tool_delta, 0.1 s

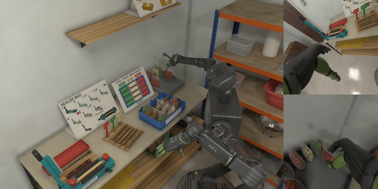R 197 1189 2002, -37 90 23, 34 -10 93, 34, tips 16 22 125, 24 71 126, 7 71 125, -10 40 66, -21 39 59. L 109 1016 847, 0 100 0, 99 0 -15, 96, tips 15 12 123, 21 -106 124, 4 -106 125, -13 -107 122, -28 -104 102. Base. Camera 1361, -2 60 80, 100 4 0

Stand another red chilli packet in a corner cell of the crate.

R504531507494502511501t500500500m500500500r500500499l500500500 L500500500500500500500 B500500500
